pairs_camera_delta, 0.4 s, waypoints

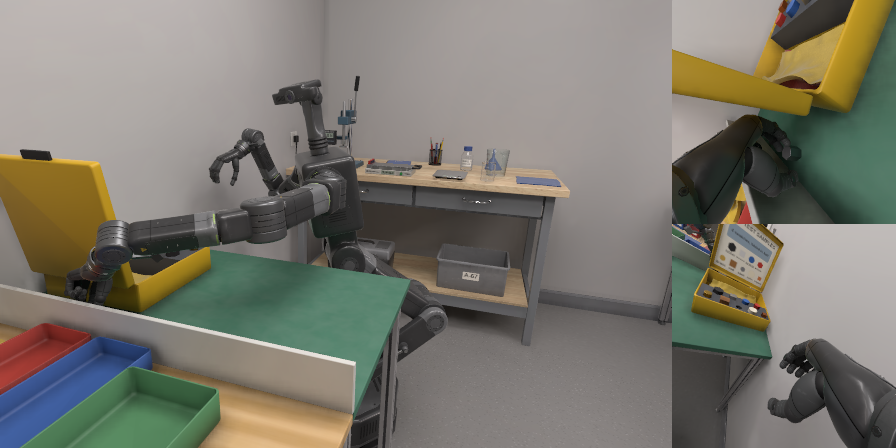R -437 -169 1664, -15 99 5, -72 -8 -69, 48, tips 15 15 124, 21 78 125, 4 79 125, -13 79 121, -27 81 109. L -557 200 959, -25 96 11, 68 25 -69, 37, tips 15 -21 124, 23 -73 125, 6 -73 125, -10 -40 66, -21 -39 59. Base. Camera 1307, 2 -96 -29

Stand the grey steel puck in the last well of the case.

R: position x=+0 y=+0 z=+0 grip=+1 thumb thumb_x=+0 thumb_y=+0 thumb_z=+0 index index_x=+0 index_y=+0 index_z=+0 middle middle_x=+0 middle_y=+0 middle_z=+0 ring ring_x=+0 ring_y=-1 ring_z=+0 little little_x=+0 little_y=-1 little_z=+1 | L: position x=-23 y=-1 z=+9 rotation rx=-0.1 ry=+0.0 rz=+0.1 thumb thumb_x=+0 thumb_y=+0 thumb_z=+0 index index_x=+0 index_y=+0 index_z=+0 middle middle_x=+0 middle_y=+1 middle_z=+0 ring ring_x=+0 ring_y=+0 ring_z=+0 little little_x=+0 little_y=+0 little_z=+0 | base forward=+0 left=+0 turn_left=+0.0
